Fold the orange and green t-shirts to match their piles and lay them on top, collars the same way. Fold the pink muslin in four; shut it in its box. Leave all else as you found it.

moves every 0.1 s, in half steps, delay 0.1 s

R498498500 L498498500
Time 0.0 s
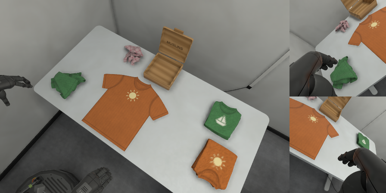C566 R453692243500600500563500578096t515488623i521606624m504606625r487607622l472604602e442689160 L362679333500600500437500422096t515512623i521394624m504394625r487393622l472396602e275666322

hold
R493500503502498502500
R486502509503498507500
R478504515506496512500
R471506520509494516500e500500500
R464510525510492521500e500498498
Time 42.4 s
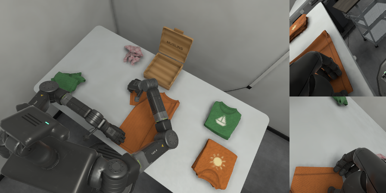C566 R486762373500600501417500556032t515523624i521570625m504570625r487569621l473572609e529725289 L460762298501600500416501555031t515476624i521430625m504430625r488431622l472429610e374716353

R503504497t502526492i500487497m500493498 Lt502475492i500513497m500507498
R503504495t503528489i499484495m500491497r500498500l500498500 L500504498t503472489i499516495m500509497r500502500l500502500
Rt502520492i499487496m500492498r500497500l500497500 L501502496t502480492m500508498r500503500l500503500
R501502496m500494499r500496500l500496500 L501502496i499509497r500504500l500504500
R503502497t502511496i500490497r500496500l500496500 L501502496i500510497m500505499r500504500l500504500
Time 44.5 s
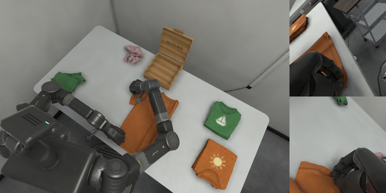C566 R488762372500600501417499556000t515550619i522555625m504556625r487551622l472553610e531725288 L462762296501600500417501555000t517454620i521441625m504445624r488446622l473444610e377717353

hold
Ri499484493 Li499517493m500505498l500501500
Lt502480490r500501500
Rr500499500 Li499518493m500506498
Rt503518491m501491496
R499504496 L498504500
R499500496 L498500500r500501500l500501500
R499494496498500500500t503518490i497484493m501490496l500499500 L498498500502500502500i499519493
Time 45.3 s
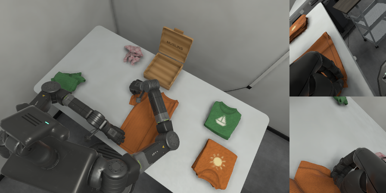C566 R488762372500600501417499556000t515550620i523555625m504556625r487550621l473552610e531725288 L462762296501600500417501555000t517454620i521441625m504446624r488447622l473445610e377716353

R498488498 L498494498t502480490
R500482498498500500500i497483493r500499500 L500490498t502479490
R505472495 L501484496m501506497r500501500l500501500
R510466492t503519490 L503482495500500500500t502479489i499520492
R510462490m501489495l500499500 L503482495t502479489
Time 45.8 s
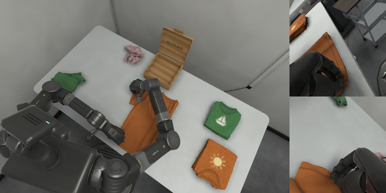C566 R489758371500600499417500556000t515551620i524552625m504556626r487549622l473551610e532723288 L462760296500600500417499555000t517453621i521440626m504447624r488449622l472447610e379715353

R510464490 L503482495
R512464491 L503482495
R510468492 L503486497m500505498
L500492498
R500494498
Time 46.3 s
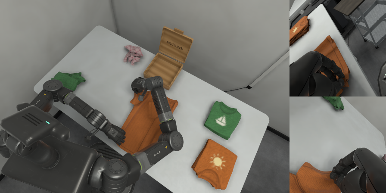C566 R492750369500600499417500556000t515551620i524552625m504556626r487549621l473550610e535720287 L463756295499600500417499555000t519453621i523440626m505449623r488449622l472447610e381713354

Lt501478488r500501500l500501500
hold
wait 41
R500494498 L498496498
R513480489 L503492495
R527466480 L508486494
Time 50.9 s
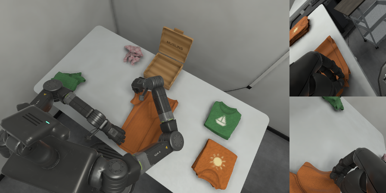C566 R494748368500600499417500556000t515551620i524552625m504556626r487549621l473550610e535720286 L464756295499600500417499555000t519453621i523440626m505449623r488450622l472448610e381713354

R534458475 L510484492
R535456473 L510482492
R535456473500500498500 L508482492
R534460475 L510484492
R537474472500500500500 L510490490
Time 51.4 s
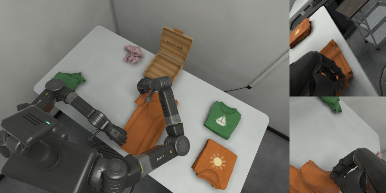C566 R503738362501600500417501556000t515551620i524552625m504556626r487549621l473550610e541715281 L467752293499600500417499555000t519453621i523440626m505449623r488450622l472448610e386712354

R542486471 L513494489
R546496468 L513496487
R546496469 L513496489
R544496469 L513496489
R542498469 L513496489
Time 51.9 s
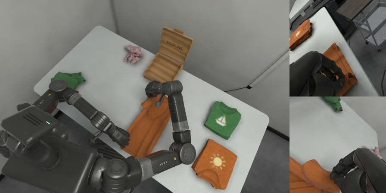C566 R515736354500600500417500556000t515551620i524552625m504556626r487549621l473550610e546713271 L471751290499600500417499555000t519453621i523440626m505449623r488450622l472448610e390712352

R542508471 L510500490
R539518472 L510506490
R537524474 L510508492
R537526474 L510506492
R536526475 L509506490498500498500
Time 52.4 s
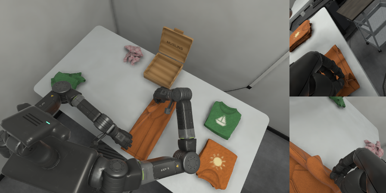C566 R526742347500600500417500556000t515551620i524552625m504556626r487549621l473550610e549712262 L474752288499600500417499555000t519453621i523440626m505449623r488450622l472448610e394713351

R536526475 L509508490
R527526480 L508508494
R520526486 L505508495
R515528489 L503510495
R515528489 L503510495
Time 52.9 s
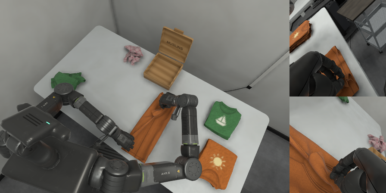C566 R533749342500600500417500556000t515551620i524552625m504556626r487549621l473550610e550712256 L476755287500600500417500555000t519453621i523440626m505449623r488450622l472448610e395715349

R515526489 L505510495
R515524489 L505510495e507516489
R510514492 Le504516491
Re503494495 L498500498
R496498499
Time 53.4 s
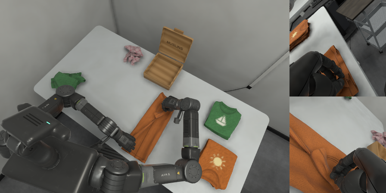C566 R537755340500600500417500556000t515551620i524552625m504556626r487549621l473550610e550712254 L478757286500600500417500555000t519453621i523440626m505449623r488450622l472448610e396717347

hold
hold
hold
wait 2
R492484506
R485472511 L496496499
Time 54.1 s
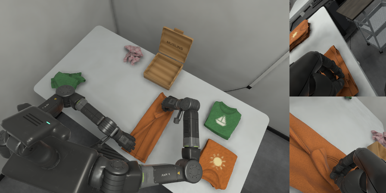C566 R536754341500600500417500556000t515551620i524552625m504556626r487549621l473550610e550712255 L478757286500600500417500555000t519453621i523440626m505449623r488450622l472448610e396717347

R482466514 L496494501
R482468514 L496494501502498500500
R482468514502500500500
R480468514 L496496499
R475474519 L496496501
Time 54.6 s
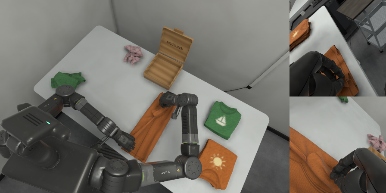C566 R532746345500600500417500556000t515551620i524552625m504556626r487549621l473550610e550711259 L477757286500600500416500554000t519453621i523440626m505449623r488450622l472448610e396717348

R468484525 L496496501
R467488527 L496496501
R467488527 L495496503
R468486525 L495496503
R468490525 L496496501
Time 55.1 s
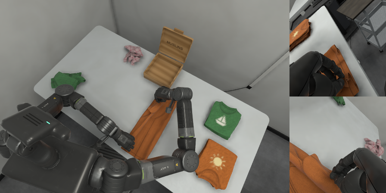C566 R524743352500600500417500556000t515551620i524552625m504556626r487549621l473550610e547713267 L477756287500600500416500554000t519453621i523440626m505449623r488450622l472448610e395717348

R477502519 L496498501
R488516509
R493522505 L496502499
R495524503
R502528498 L498502498
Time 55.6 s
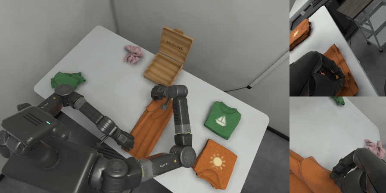C566 R521747355500600500417500556000t515551620i524552625m504556626r487549621l473550610e546716270 L476756287500600500416500554000t519453621i523440626m505449623r488450622l472448610e395717348

R510530490 L500504498
R518530484 L501506496
R516528483 L501504496
R510516490
L498500498
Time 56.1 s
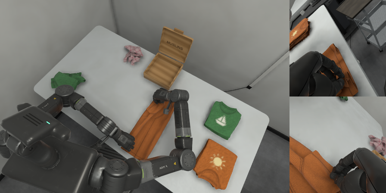C566 R524755352500600501417500556000t515551620i524552625m504556626r487549621l473550610e546717266 L477758287500600500416499554000t519453621i523440626m505449623r488450622l472448610e395717348

R498498500
hold
hold
hold
hold
hold
hold
L498498500
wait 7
R489480504 L494492501
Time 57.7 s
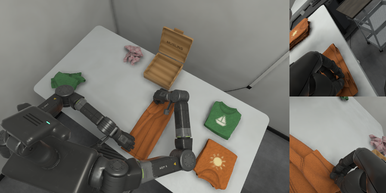C566 R524755352500600501417500556000t515551620i524552625m504556626r487549621l473550610e546717266 L477758287500600500416500554000t519453621i523440626m505449623r488450622l472448610e395718348

R480462508 L489488504
R475452511 L486486507500502500500
R475456511498500500500 L488486508
R477456511 L488486506
R475458511 L488486506
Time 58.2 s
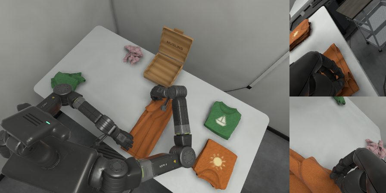C566 R519745355500600500417500556000t515551620i524552625m504556626r487549621l473550610e545715271 L474755288500600500417500555000t519453621i523440626m505449623r488450622l472448610e393716349

R468472513 L486490507
R459488519 L484494509
R456496521 L481496510
R454496522 L481494510
R454498520 L481496510
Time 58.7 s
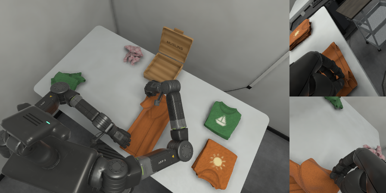C566 R510741360500600500417500556000t515551620i524552625m504556626r487549621l473550610e543716277 L470753291500600500416500555000t519453621i523440626m505449623r488450622l472448610e389715351

R454500520 L482496508
R456508523 L482500508
R456520523e483508523 L484504509
R456528523 L484506509
R460526522 L486504507
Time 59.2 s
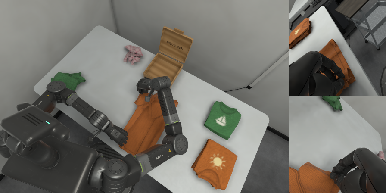C566 R498745366500600500417500556000t515551620i524552625m504556626r487549621l473550610e538718284 L466754294500600500417500555000t519453621i523440626m505449623r488450622l472448610e384715353

R473516512 L489502504
hold
hold
hold
hold
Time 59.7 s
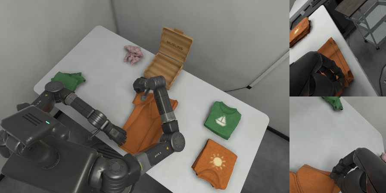C566 R495748368500600500417500556000t515551620i524552625m504556626r487549621l473550610e536719286 L465755294500600500417500555000t519453621i523440626m505449623r488450622l472448610e383715353

R498498500
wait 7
R488510506 L493504503498500500500
R476524513 L490508506
R472532516 L488510506
R476528515 L489508504
R493510503502500500500 L496502499
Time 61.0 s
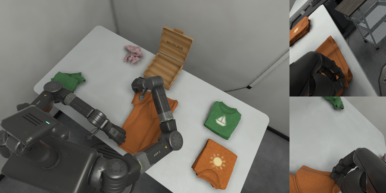C566 R491753371500600499417500556000t515551620i524552625m504556626r487549621l473550610e533722288 L464756295500600499417500555000t519453621i523440626m505449623r488450622l472448610e380716353

R515492489 L503496495
R527480481 L510490492
R527480480 L510490492
R525482479 L508490492
R525482479 L508490492
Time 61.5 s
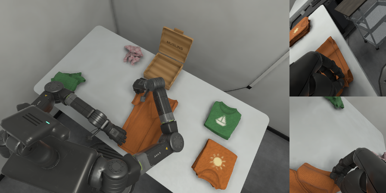C566 R496751368500600500417500556000t515551620i524552625m504556626r487549621l473550610e536721284 L466756294500600499417500555000t519453621i523440626m505449623r488450622l472448610e382716352

R527484480 L508492492
R532488478 L510492490
R534490477 L510494490
R532490478 L510494492
R532490478 L508494492
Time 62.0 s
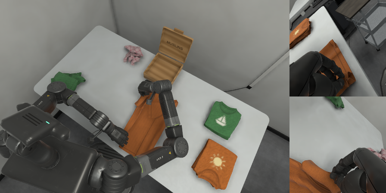C566 R504748363500600501417500556000t515551620i524552625m504556626r487549621l473550610e541719278 L468754292500600499417500555000t519453621i523440626m505449623r488450622l472448610e386715352

R532492478 L509494490
R530498478 L510498490
R529504480 L510502490
R529506480 L510502492
R529506480 L510502492
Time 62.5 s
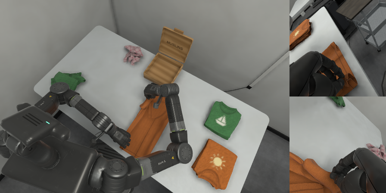C566 R513748357500600500417500556000t515551620i524552625m504556626r487549621l473550610e544717272 L472754290500600499417500555000t519453621i523440626m505449623r488450622l472448610e390716350

R527506480 L510502492
R529508480 L509504490
R527514480 L509508490
R525518481 L510510492
R524522483 L510512492
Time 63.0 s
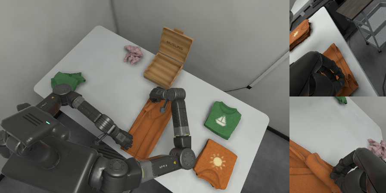C566 R520752352500600500417500556000t515551620i524552625m504556626r487549621l473550610e546717266 L475756288500600499417500555000t519453621i523440626m505449623r488450622l472448610e393717349

R524520485 L508512492
R515512489 L506506493
L501500496
hold
hold
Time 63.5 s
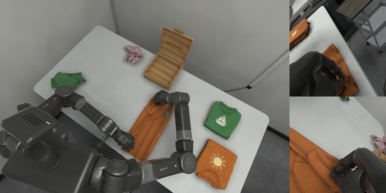C566 R525755350500600500417500556000t515551620i524552625m504556626r487549621l473550610e546717263 L477758287500600499417500555000t519453621i523440626m505449623r488450622l472448610e395718348

L498498500500498498500
Rt503513493i496489495m500491496r500501500l500502500 L498498500502498498500t500484492i497517493m500502499r500498500l500498500
R498496498t501496500i497498498m500499498r500508500l499507500 L498498498t498500499i497506497m500494501r500492500l500494500
R501496496t500488504i498503500m500500499l500508500 L501496496t497509503i498503499m500493502l500493500
R503494497t500479504i499509500m500507499r500512500l500511500 L503496497t497518503i498496499m500487502r500491500l500491500
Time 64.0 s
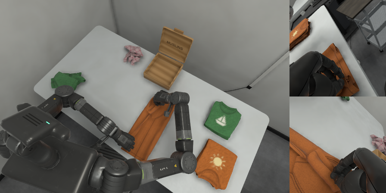C566 R525755350500600500417500556000t514550620i522554625m504556626r487553621l472554609e546717263 L477758287500600500416500554000t518454621i522440626m504447623r488446622l472445609e395718347

R503494497t501482505i500505500m500503499r500504500l500505500 L503494497t497515503i499499500m499492502r500495500
R503492495t501485502i499508501m500507500r500507500l501507500 L503494495t499513501i500492500m499491501r500492500l500491500
R506492493t500496500i499503500m500502500r500503500l500503500 L505492495t500503500i500498500m500498500r500496500l500496500
R506490493t500494500i499508501m500507501r500508500l500508500 L506490493t500505500i500493500m500494500r500492500l500492500
R506490493t500499500i500503500m500502500r500503500l500503500 L506488493t500501500i500498500m500499500r500497500l500497500
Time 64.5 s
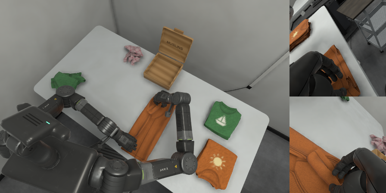C566 R526754349500600500417500556018t515529624i521562625m504563625r487563621l473565610e547716262 L478757286500600500416500554021t515472624i521436625m504435625r488435622l472434610e397718347

R508482492t500494500i500507500m500506500r500507500l500507500 L508484494t500506500i500494500m500495500r500494500l500493500
R512476491t500499500i500502500m500501500r500502500l500502500 L510478492t500502500i500498500m500499500r500498500l500498500
R513472489t500494500i500506500m500506500r500506500l500507500 L510472490t500505500i500495500m500495500r500495500l500495500
R513472489t500498500i500502500m500502500r500502500l500502500 L510472492t500502500i500498500m500498500r500498500l500498500
R513470489t500494500i500505500m500506500r500505500l500506500 L510472492t500505500i500495500m500495500r500496500l500496500
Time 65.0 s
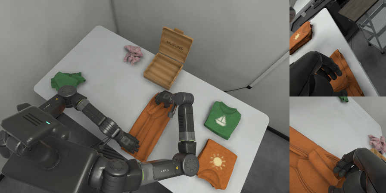C566 R529749346500600500417500556031t515524624i521570625m504570625r487571621l472573610e549713260 L481752284500600500416500554032t515477624i521430625m504429625r488429622l472427610e401715346

R515470489498502500500t500498500i500501500m500502500r500501500l500501500 L507472495t500502500i500498500m500498500r500498500l500498500
R519470482498514500500t500496500i500504500m500504500r500504500l500504500 L494470519500490498500t500503500i500497500m500497500r500497500l500497500
R525470473500528500500t500498500i500502500m500502500r500502500l500502500e519468451 L480468545500478500500t500502500i500498500m500498500r500498500e469480526
R524470467500534500500t500497500i500503500m500503500r500503500l500503500 L472468559500472500500t500503500i500498500m500498500r500498500l500498500e459458538
R525470465500534500500 L472466561500474500500i500498500m500498500r500498500l500498500e457452537
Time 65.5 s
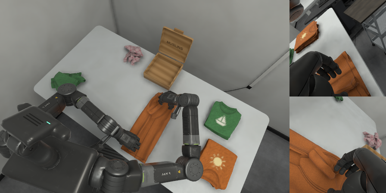C566 R535742342500600500425500566040t515519624i521574625m504575625r487575622l472577610e552707251 L480744289500600500411500546041t515481624i521425625m504425626r488425622l472423610e397709351

R526472467500534500500i500502500r500502500 L474468560500474500500e456466529
R528472467500534500500t500498500i500502500m500502500r500502500l500502499 L474468560500474500500t500502500i500498500m500498500r500498500l500498500
R526470467500534500500m500501500 L474468562500472500500
R526468467500534500500m500502500l500502500 L472468559500472500500
R526468467500534498500t501499500i500501500m500501500r500501500 L472468561500472500500i500499500r500499500
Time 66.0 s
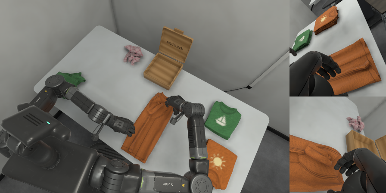C566 R542735333500600500449500586045t514517624i521577625m504577625r487578621l472580609e555692236 L474737306501600500403501523046t514483624i521423625m504423626r488422622l472420610e385703357

R526470467500534500500t501498500i500501500m500501500r500501500l500501500 L472468561500474500500t501501500i500499500m500499500r500499500l500499499
R524470468500534500500m500501500 L472468559500474500500i500499500
R526470469500534500500t500498500i500502500r500502500l500501500 L472468559500474500500t500502500i500498500m500498500r500498500l500498500
R526470467500534500500m500501500 L472468561500474500500
R526472467500532500500i500501500 L475468558500474500500i500499500r500499500
